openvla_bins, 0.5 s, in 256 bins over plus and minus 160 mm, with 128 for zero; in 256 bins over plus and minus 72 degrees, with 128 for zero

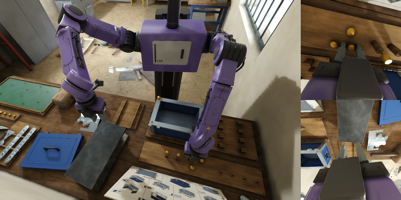R -222 80 616, 4 62 78, -99 -5 10, 33. L 208 287 715, 4 62 78, -96 -18 19, 33. Base. Camera 765, -4 -62 -78

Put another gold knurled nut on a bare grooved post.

128 128 128 128 128 128 89 128 128 128 128 128 128 1 128 128 128
